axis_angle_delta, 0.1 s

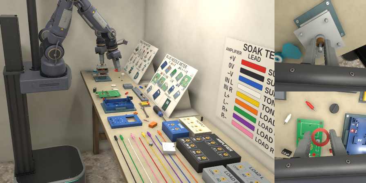R 438 -230 193, 27 3 -96, 10 -100 0, 35. L 443 176 136, 5 -3 -100, -62 -79 -1, 15. Base. Camera -75 -1843 646, 35 87 -34, 93 -36 3

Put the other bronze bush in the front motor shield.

right position: 0.0 0.0 0.0; gripper: 0.1
left position: 0.0 0.0 -0.3; rotation: 0.04 -0.07 -1.00 8.5; gripper: 0.0
base: 0.0 0.0 0.0
